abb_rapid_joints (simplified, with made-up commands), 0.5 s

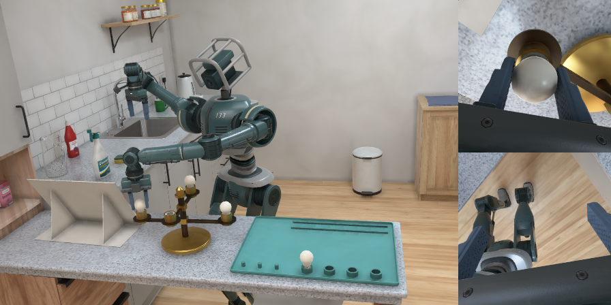R joints 154 56 -115 109 -49 107 -128, 329 -261 437, 0 0 -100, 0 -100 0, 110. L joints 90 7 -93 56 -88 88 -78, 572 37 159, -1 -1 -100, -80 60 0, 44. Torso joints 430. Base. Camera 1453 1556 920, -64 -70 -32, -72 69 -9
T_ROB_R: MoveAbsJ [153.5,55.5,-115.1,108.7,-48.5,106.9,-128.4], v10, fine, tool0;
T_ROB_R: g_MoveTo 110.0;
T_ROB_L: MoveAbsJ [90.1,7.4,-92.8,55.9,-87.6,87.7,-78.3], v10, fine, tool0;
T_ROB_L: g_MoveTo 43.6;
Set_torso [429.7];
Set_base [0.0,0.0,0.0];

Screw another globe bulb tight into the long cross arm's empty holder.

T_ROB_R: MoveAbsJ [153.4,55.5,-115.1,108.6,-48.6,106.9,-128.4], v10, fine, tool0;
T_ROB_L: MoveAbsJ [89.6,7.6,-92.1,56.0,-88.5,87.6,-147.0], v10, fine, tool0;
T_ROB_L: g_MoveTo 39.6;
Set_base [0.0,0.1,0.0];
